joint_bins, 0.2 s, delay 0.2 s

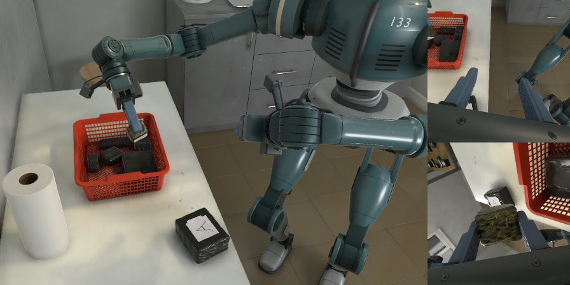R joints 19 58 -1 81 102 -85 35, 480 -408 200, 33 67 -66, -49 -48 -73, 53. L joints 81 2 -73 55 -55 91 -91, 451 -111 297, -55 -57 -61, -63 76 -15, 60. Torso joints 316. Camera 1080 141 769, -70 -39 -60, -52 85 6

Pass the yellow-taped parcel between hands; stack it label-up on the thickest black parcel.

121 113 136 133 140 138 133 116 116 127 135 119 138 121 131 140 128
